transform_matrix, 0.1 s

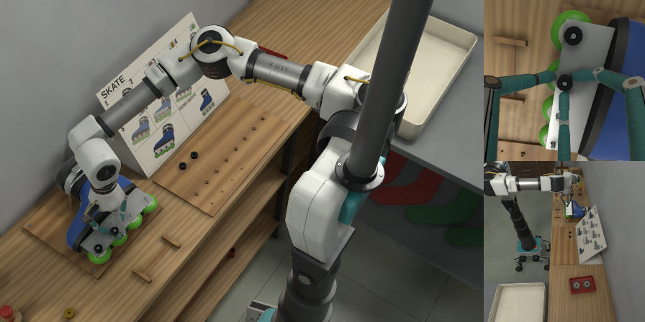R 498 150 92, 0 0 -100, 93 -36 0, 27, tips 0 -20 199, 17 10 199, -17 10 200. Base. Camera -178 689 1487, 30 -52 -80, -84 -55 4
matrix: 0.364 0.931 -0.001 0.498 0.931 -0.364 0.003 0.150 0.002 -0.002 -1.000 0.092; gripper: 0.027; thumb: 0.000 -0.020 0.199; index: 0.017 0.010 0.199; middle: -0.017 0.010 0.200
base: 0.000 0.000 0.000

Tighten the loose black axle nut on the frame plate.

matrix: -0.270 0.963 -0.003 0.498 0.963 0.270 0.003 0.149 0.003 -0.003 -1.000 0.093; gripper: 0.026; thumb: 0.000 -0.020 0.200; middle: -0.017 0.009 0.200
